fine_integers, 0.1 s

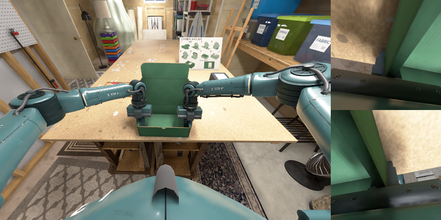R 458 -111 17, -27 1 -96, -3 -100 0, 9. L 464 124 20, -31 1 -95, -3 -100 0, 10. Base. Head 0 43. Camera 107 0 472, 74 0 -68, 0 -100 0
45797,-11089,1685,-31087,450,4274,946,46447,12418,1994,-30954,468,4949,954,0,0,0,14,7490

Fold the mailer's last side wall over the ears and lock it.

45722,-11296,3,-31055,472,4602,808,46377,12519,184,-30900,509,5372,797,1,2,-1,15,7484
